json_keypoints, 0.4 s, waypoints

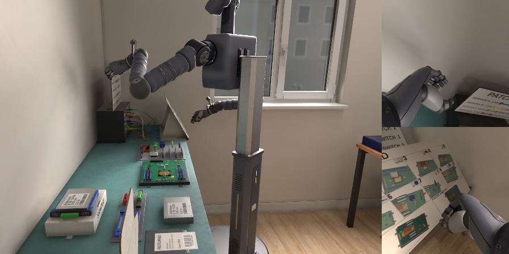R 496 -271 83, 18 72 -67, 97 -24 0, 0, tips 15 37 124, 16 56 125, 6 44 73, -10 40 66, -21 39 59. L 559 343 458, 74 -34 -57, -42 -91 0, 39, tips 15 -20 124, 20 -74 125, 4 -74 125, -12 -75 122, -28 -76 109. Base. Camera -835 1336 577, 62 -74 -25, -76 -65 1
{"right": {"points": [474.5, -357.2, 163.6, 486.6, -268.3, 83.4, 506.0, -273.1, 83.4], "thumb": [15.0, 37.3, 124.4], "index": [16.3, 56.0, 125.3], "middle": [6.4, 43.6, 73.1], "ring": [-9.6, 40.1, 65.7], "little": [-21.5, 39.4, 58.9]}, "left": {"points": [469.2, 384.0, 526.3, 546.1, 315.7, 457.8, 570.9, 369.6, 457.6], "thumb": [14.9, -19.7, 124.4], "index": [20.5, -74.4, 124.9], "middle": [4.1, -73.6, 124.8], "ring": [-12.4, -74.8, 121.7], "little": [-27.9, -76.4, 108.8]}, "base": [0.0, 0.0, 0.000]}

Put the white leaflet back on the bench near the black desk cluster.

{"right": {"points": [486.3, -343.8, 137.6, 498.4, -254.9, 57.3, 517.8, -259.7, 57.4], "thumb": [15.0, 38.3, 124.2], "index": [16.3, 55.0, 125.3], "middle": [6.4, 43.7, 74.3], "ring": [-9.6, 40.1, 65.9], "little": [-21.3, 39.5, 59.0]}, "left": {"points": [469.3, 383.8, 526.0, 546.2, 315.6, 457.4, 571.1, 369.5, 457.3], "thumb": [14.9, -20.0, 124.3], "index": [20.4, -74.3, 124.9], "middle": [4.9, -74.0, 124.8], "ring": [-12.3, -75.0, 121.7], "little": [-27.6, -75.7, 109.5]}}
